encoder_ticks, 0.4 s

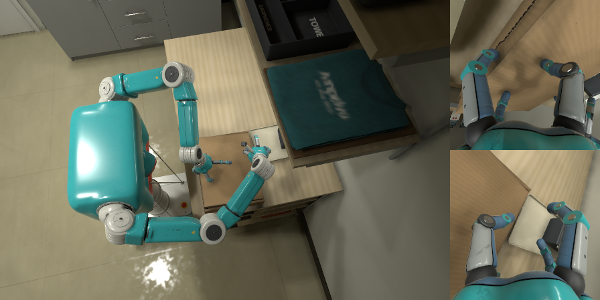R joints 74 27 -44 64 -87 69 -131, 602 -13 133, 11 69 -72, 99 -15 1, 58, tips 0 -31 123, 53 0 123, 0 40 123, -98 0 107. L joints 121 17 -98 100 96 -64 15, 384 -64 108, 29 -1 -96, 1 100 -1, 74, tips 0 40 123, 59 0 124, 0 -48 123, -98 0 106. Torso joints 370. Base. Camera 376 -457 1226, 7 39 -92, 98 -19 0
2885,2361,1542,2779,1053,2834,561,58,0,-31,123,53,0,123,0,40,123,-98,0,107,3425,2238,934,3184,3136,1318,2222,74,0,40,123,59,0,124,0,-48,123,-98,0,106,370,0,0,2048

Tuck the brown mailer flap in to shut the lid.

2880,2360,1544,2779,1055,2830,557,57,0,-31,123,53,0,123,0,40,123,-101,0,104,3380,2240,952,3143,3196,1305,2148,74,0,40,123,67,0,123,0,-48,124,-98,0,106,369,0,0,2048
